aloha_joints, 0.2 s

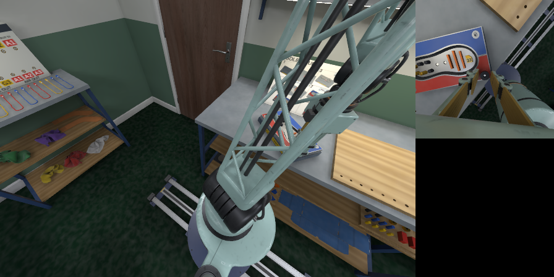R joints 110 10 145 0 25 42, -108 -376 87, 0 0 -100, -48 88 0, 38. Torso joints 21. Base. Camera 23 147 595, 36 -52 -77, -83 -56 0
[1.921, 0.176, 2.522, -0.005, 0.442, 0.726, 0.22, 0.021, 0.000, 0.000, 0.000]

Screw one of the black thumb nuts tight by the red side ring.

[1.921, 0.176, 2.522, -0.003, 0.442, 0.375, 0.22, 0.021, 0.000, 0.000, 0.000]
